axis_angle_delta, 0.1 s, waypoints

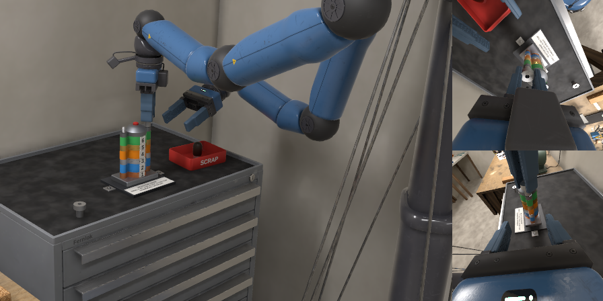R 510 -270 139, 47 78 -42, 86 -51 0, 72. L 568 -192 171, 0 0 -100, -16 99 0, 25. Base. Camera 46 1407 705, 18 -92 -35, -97 -22 6

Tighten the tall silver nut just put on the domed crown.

right position: 0.1 0.1 0.1; rotation: 0.20 -0.06 -0.98 0.8
left position: 0.0 0.1 0.1; rotation: 0.00 0.00 -1.00 22.9; gripper: 3.7
base: 0.0 0.0 0.0
